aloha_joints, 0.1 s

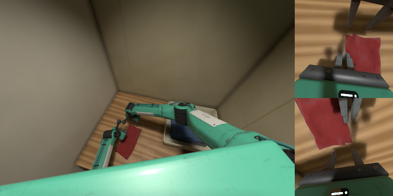R joints 50 1 -92 52 57 -64 -84, 562 35 43, 1 -1 -100, 59 81 0, 50. L joints -5 2 -11 85 18 -52 -33, 500 122 16, 42 -32 -85, -61 -79 0, 11. Torso joints 921. Base. Head -9 52. Camera 129 -11 906, 61 -9 -79, -15 -99 0
[-0.081, 0.032, -0.200, 1.476, 0.312, -0.902, -0.584, 0.10, 0.868, 0.021, -1.612, 0.912, 0.986, -1.125, -1.462, 0.46, 0.921, 0.000, 0.000, 0.000, -0.151, 0.902]

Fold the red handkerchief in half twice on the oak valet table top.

[-0.083, 0.029, -0.201, 1.481, 0.300, -0.912, -0.578, 0.10, 0.868, 0.020, -1.611, 0.911, 0.987, -1.125, -1.464, 0.46, 0.921, 0.000, 0.000, 0.000, -0.149, 0.905]
